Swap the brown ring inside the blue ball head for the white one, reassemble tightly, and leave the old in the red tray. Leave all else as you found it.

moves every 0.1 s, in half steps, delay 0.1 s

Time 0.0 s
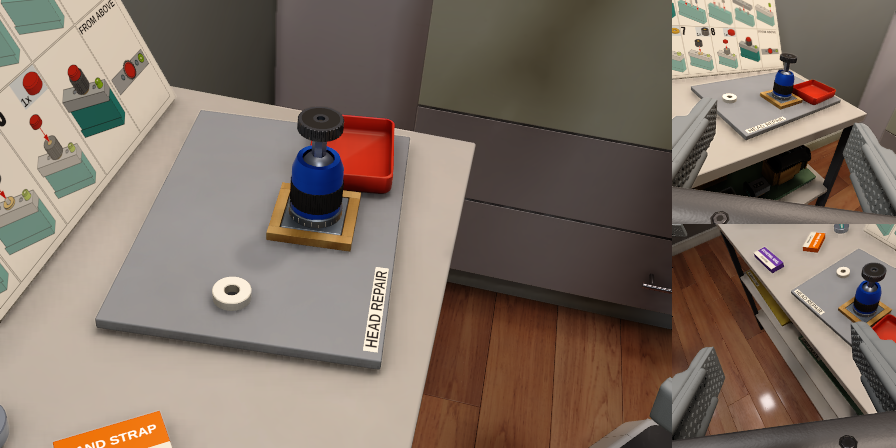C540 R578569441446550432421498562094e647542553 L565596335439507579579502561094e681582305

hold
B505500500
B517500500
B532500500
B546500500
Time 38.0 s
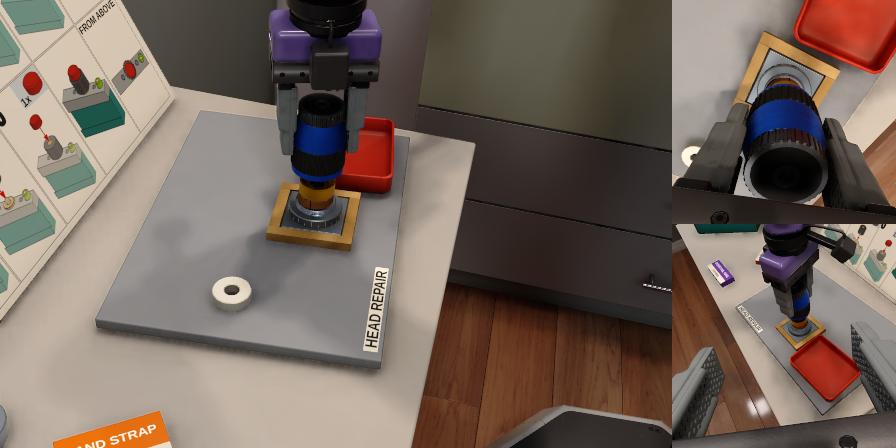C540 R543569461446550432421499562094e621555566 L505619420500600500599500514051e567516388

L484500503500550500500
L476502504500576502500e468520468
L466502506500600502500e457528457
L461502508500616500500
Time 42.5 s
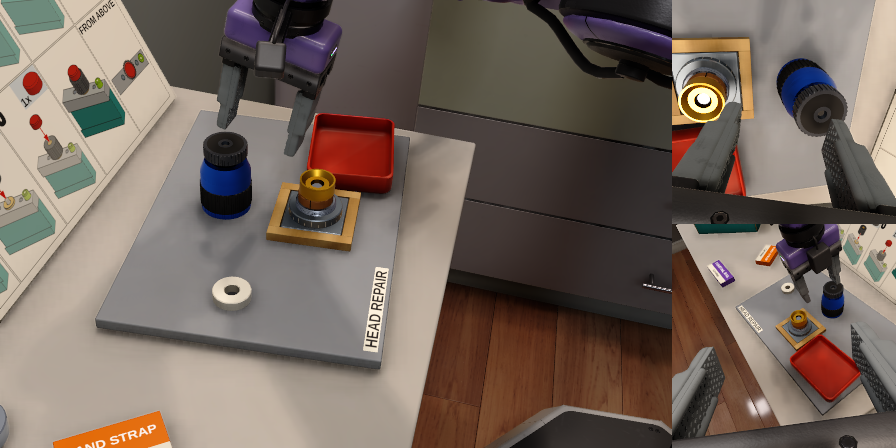C540 R543569461446550432421499562094e621555566 L491618423480598508410479539060e547543352

L536512494474632534496e516528441
L534512494470630536500e515526447
L534512494467626538500e515528449
L532512494465618538500e515526457
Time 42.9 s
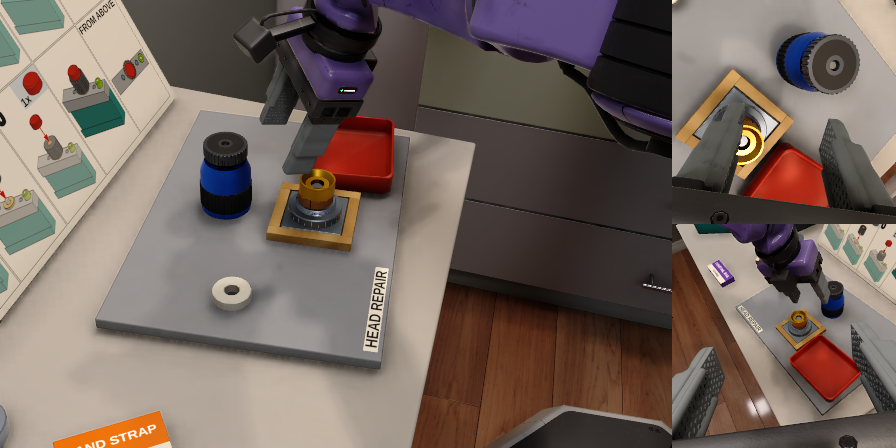C540 R543569461446550432421498562094e621555566 L497621422468594513470476592056e550548342

L530510496466606536497e514522463
L524508496470582530500e512516473
L518506497479558521500
L510504499487532511500
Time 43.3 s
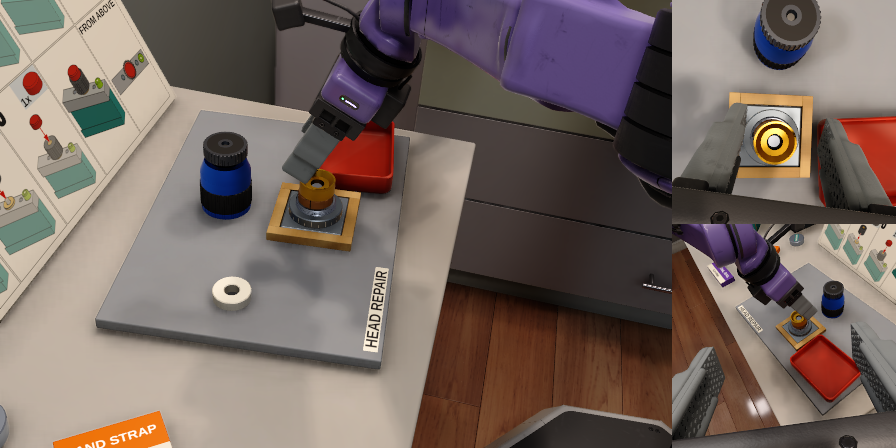C540 R543569461446550432421499562094e621555566 L502622421458589518531495595053e552552335

hold
hold
hold
L500504500500500500500
L500510500
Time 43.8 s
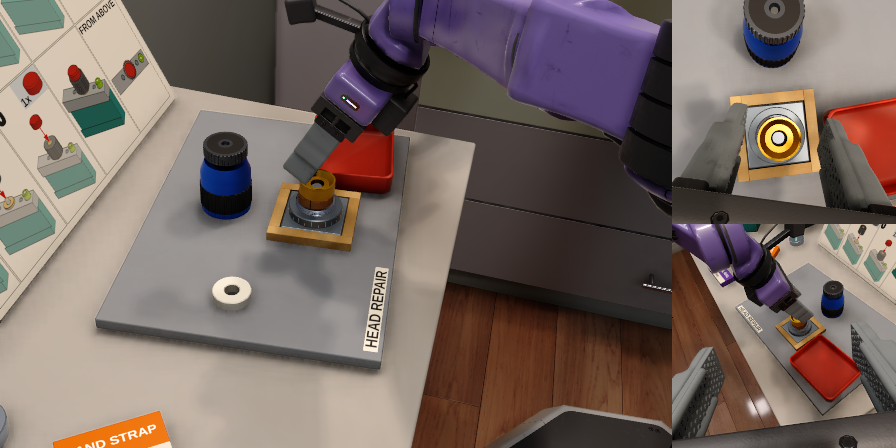C540 R543569461446550432421499562094e621555566 L503623421457588519540500592053e553552334

L500520500
L500526500
L500530500
L500528500
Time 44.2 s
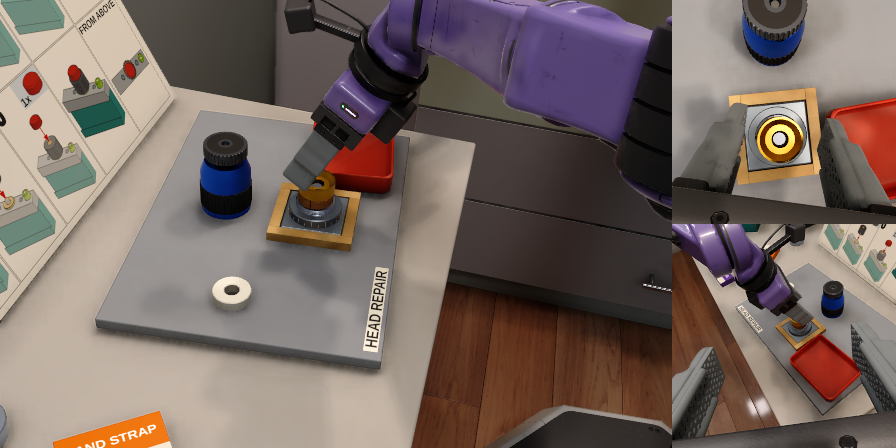C540 R543569461446550432421499562094e621555566 L503625421457588519540500592053e552553334

L500524500
L500516500
hold
hold
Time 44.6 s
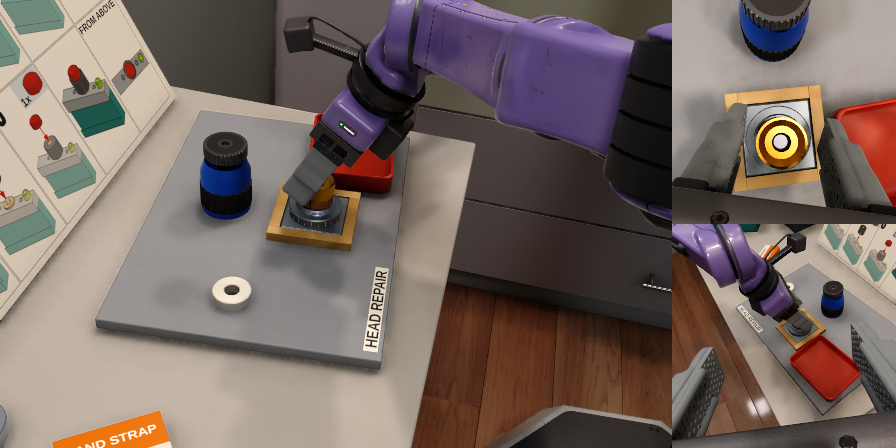C540 R543569461446550432421499562094e621555566 L503630421457588519540500592053e551555335

hold
L500500498500500500460
L500500500500500500460
L500500500500500500460
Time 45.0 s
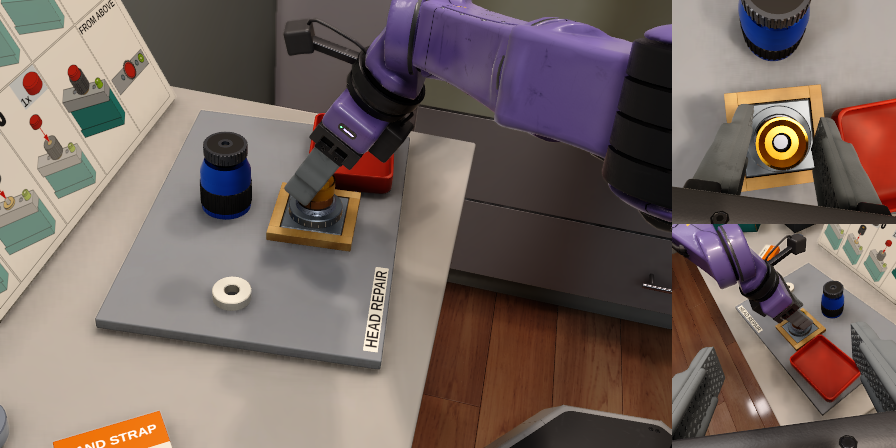C540 R543569461446550432421499562094e621555566 L503630421457588519540500592034e551555335

L500500500500500500490
L500500500500500500490
L500500500500500500490
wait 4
L500496500
L500492500
L500482500
L502476498
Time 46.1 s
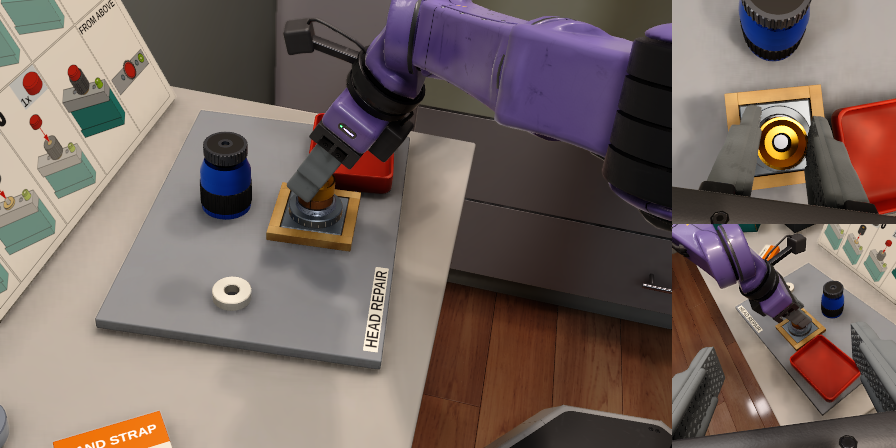C540 R543569461446550432421499562094e621555566 L503630421457588519540500592034e551554335

L501470492500498500500e511496487
L501468480500496500500
L499472454500488500500
L497480430500482500500
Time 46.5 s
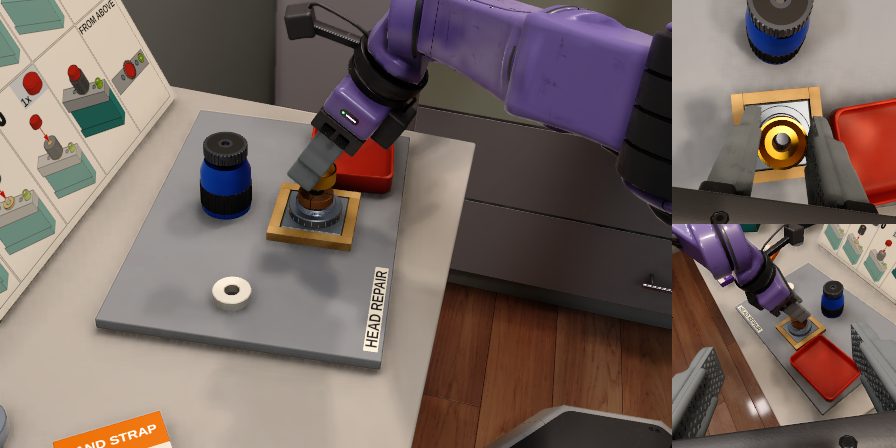C540 R543569461446550432421499562094e621555566 L503625419457588518539500592034e553554333

L496492406500476500500
L497500394500474500500
L496512404500476500500
L497524426500482500500e537530458
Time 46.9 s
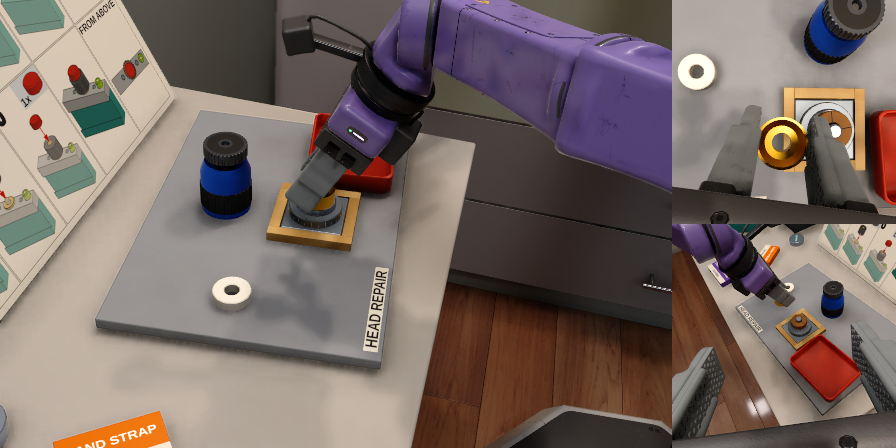C540 R543569461446550432421499562094e621555566 L502623405455588513528500596034e561555324

L499538456498488500500e516528477
L499546478
L500552494
L500552498500500500500
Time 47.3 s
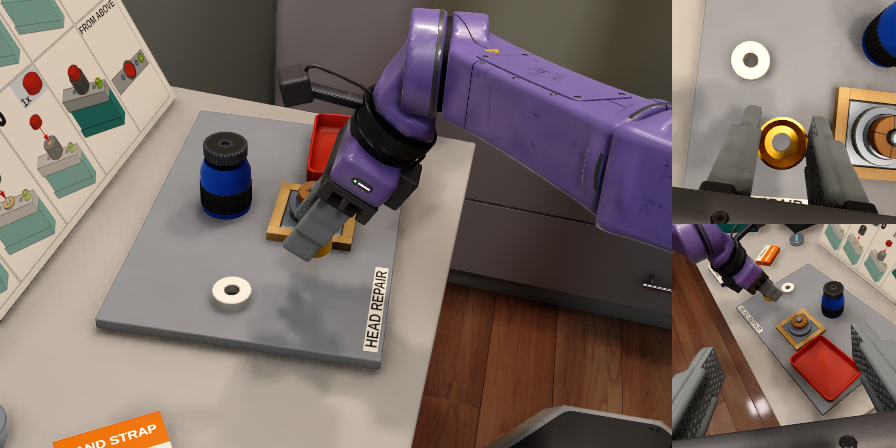C540 R543569461446550432421499562094e621555566 L502628395454588509519500598034e565559318

L500548500
L500544500
L500532500
L500522500
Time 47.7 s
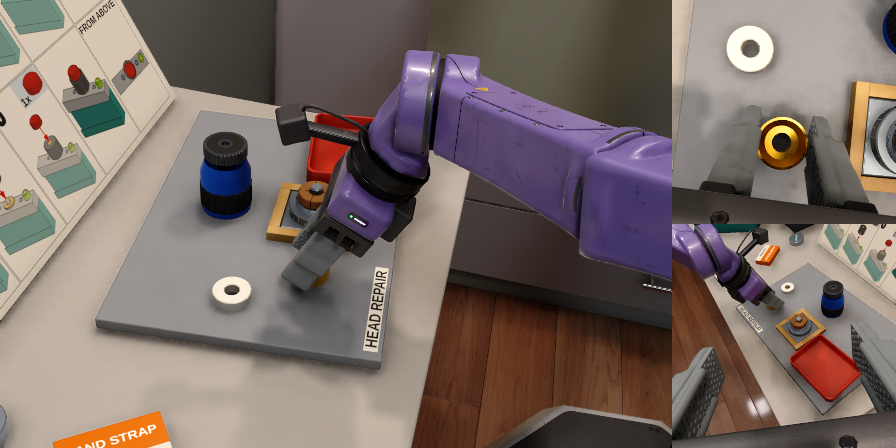C540 R543569461446550432421499562094e621555566 L502637395454588509519500598034e563561319

hold
hold
hold
L502502500500500500519
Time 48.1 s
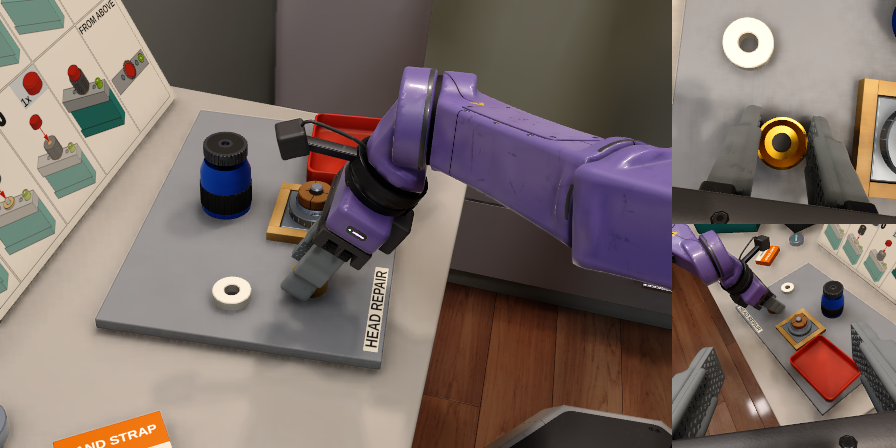C540 R543569461446550432421499562094e621555566 L502639395454588509519500598034e563562320

hold
hold
hold
L500498500
L500494500
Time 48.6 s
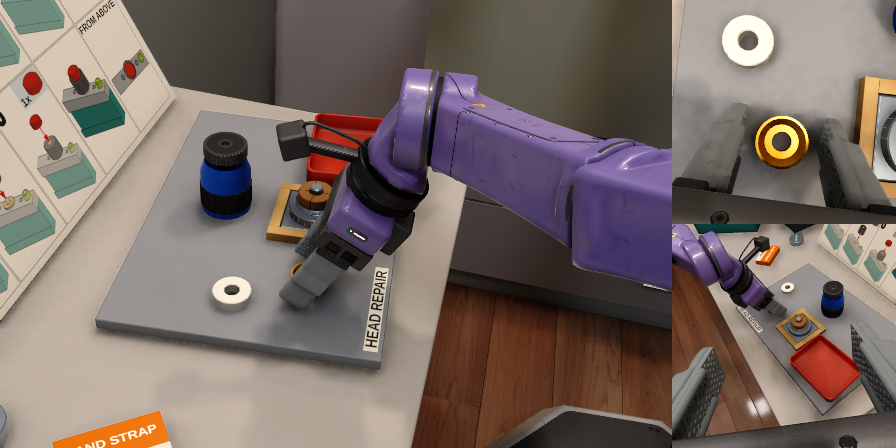C540 R543569461446550432421499562094e621555566 L502640395454588509519500598053e562562320

L498488500
L500474500
L500462502
L501452512500502500500
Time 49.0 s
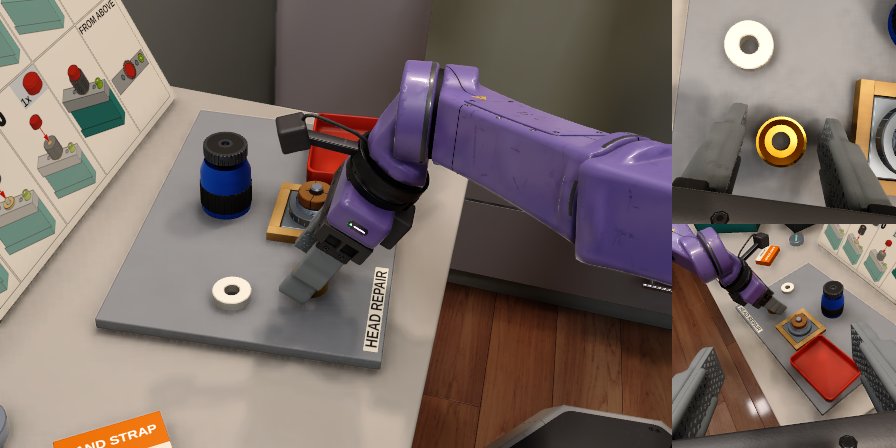C540 R543569461446550432421499562094e621555566 L502637395454588509519500598053e563562320

L502450526500506500500
L502454556500514500500e478478527
L503462584500520500500e461478544
L503474602500526500500
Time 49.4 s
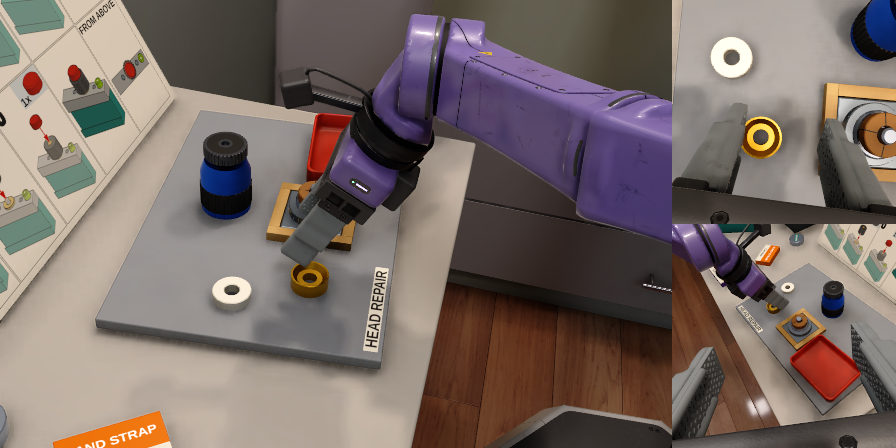C540 R543569461446550432421498562094e621555566 L502629401454588511524500597053e562558321

L503486606500526500500
L504502588500522500500
L504516562502516502500
L502526534
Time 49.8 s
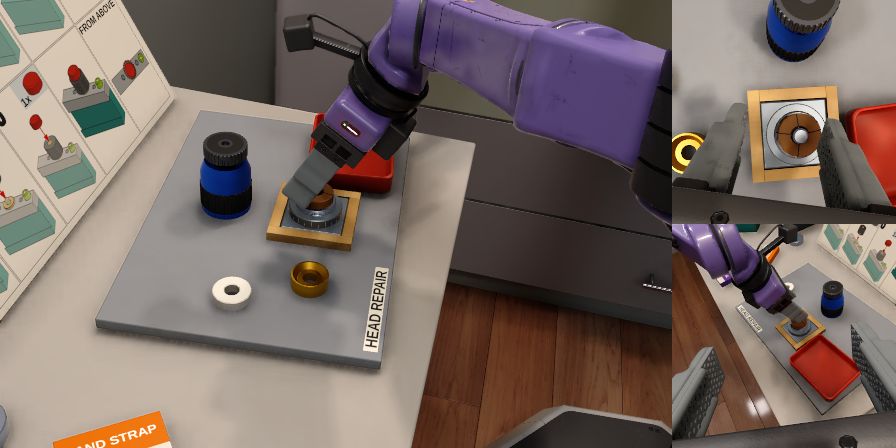C540 R543569461446550432421499562094e621555566 L503627418457588517537501593053e554554331

L501532514502504500500
L502528504
L500520500
hold
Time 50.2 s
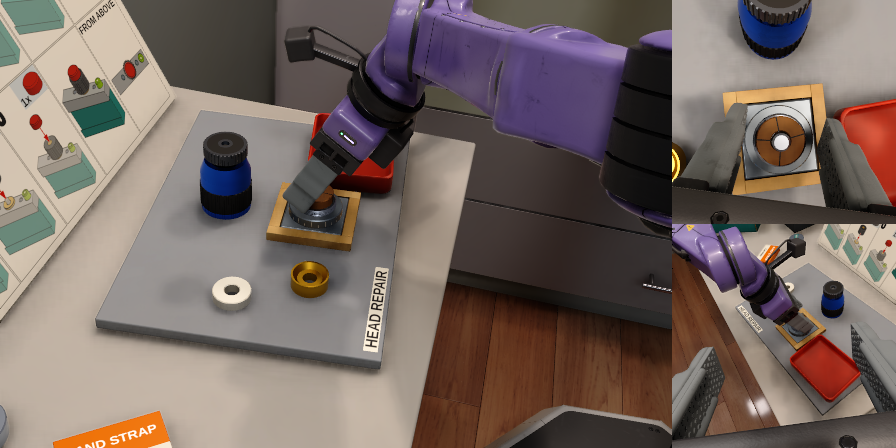C540 R543569461446550432421498562094e621555566 L503632421457588519540500592053e551555335

hold
hold
L500500498500500500460
L500500500500500500460
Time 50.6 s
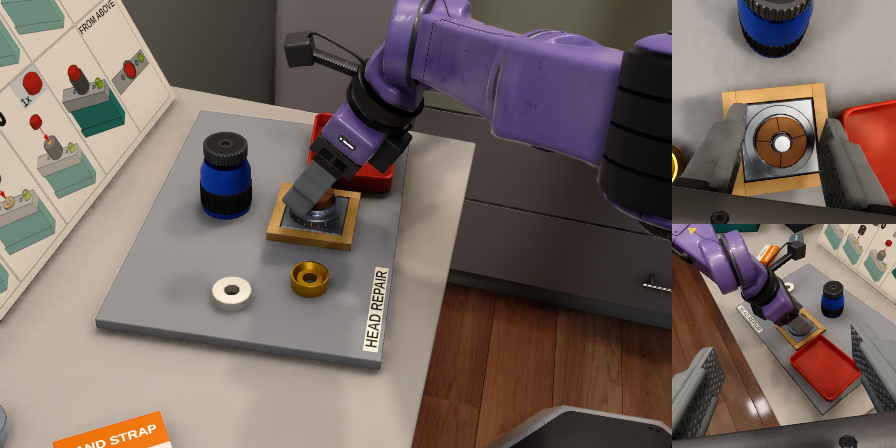C540 R543569461446550432421499562094e621555566 L503633421457588519540500592052e551556335

L500500500500500500462
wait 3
L500496500
L500490500
L500478500
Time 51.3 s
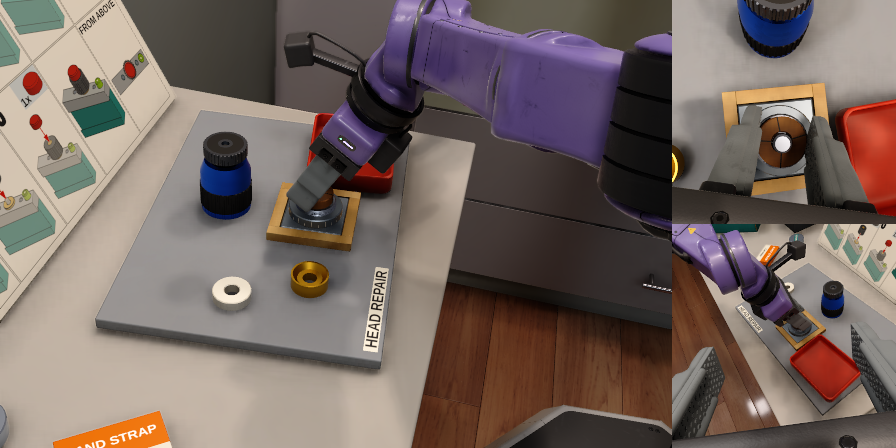C540 R543569461446550432421499562094e621555566 L503633421457588519540500592034e551556335

L502466500e506494494
L502456500
L502450500
L502450506500502500500
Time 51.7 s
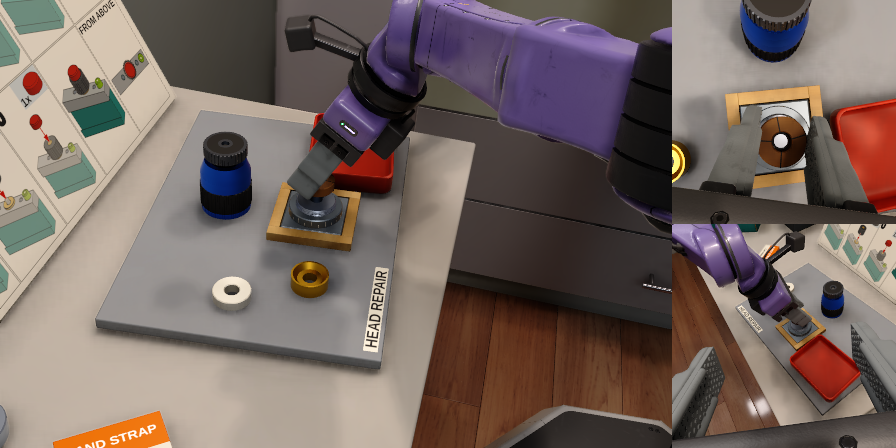C540 R543569461446550432421499562094e621555566 L503628421457588519540500592034e552555334

L505454516500504500500
L513462539500510500500
L524474564498516500500
L532484590498524500500e470486558
